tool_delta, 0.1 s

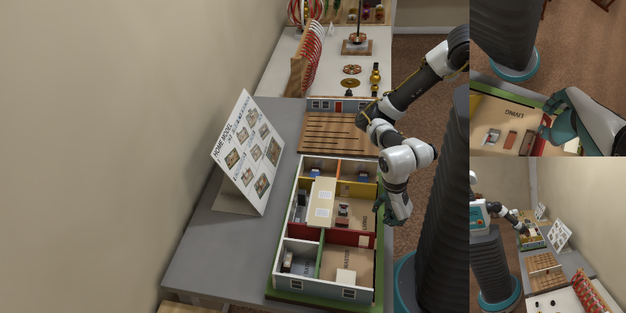R 319 929 830, -46 84 30, 72 54 -43, 27, tips 15 26 124, 24 68 125, 6 67 125, -10 40 66, -22 39 59. Base. Camera 1078, -7 62 78, 99 12 0

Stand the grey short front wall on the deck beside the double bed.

R529472523519496496501t500500500i500500500m500500500r500500500l500500500 B500500500
